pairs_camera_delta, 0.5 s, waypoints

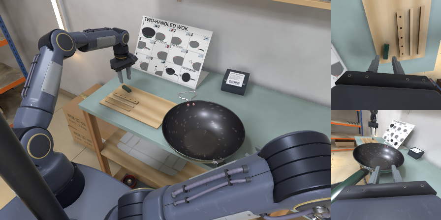R 277 136 722, -43 -37 82, 82 -53 19, 33. L -203 -158 1169, 0 74 67, -72 46 -51, 36. Base. Camera 746, 0 -74 -67

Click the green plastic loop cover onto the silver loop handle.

R: position x=-48 y=+1 z=-8 rotation rx=+0.6 ry=-7.6 rz=-34.2 | L: position x=+0 y=+0 z=+0 | base forward=+0 left=+0 turn_left=+0.0
